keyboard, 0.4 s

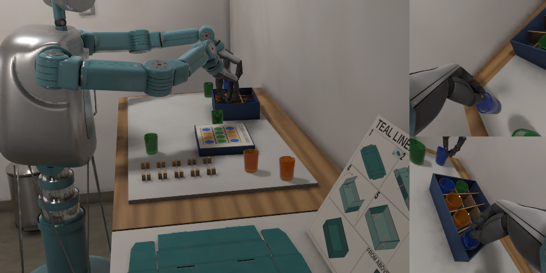R 62 537 1843, -2 100 0, 84 2 53, 4, tips 15 37 124, 21 55 126, 4 56 125. L 100 541 2167, 0 100 0, -100 0 -4, 0, tips 15 -38 125, 21 -52 126, 4 -53 126. Base. Camera 613, -1 34 94, 100 3 0

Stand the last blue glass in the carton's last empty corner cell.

R> a2 r27 s4 z9 thumb 0 -2 0 index 0 5 -1 middle 0 3 0 L> a2 r33 w1 e1 thumb 1 -10 -4 index 0 5 -2 middle 0 0 -2
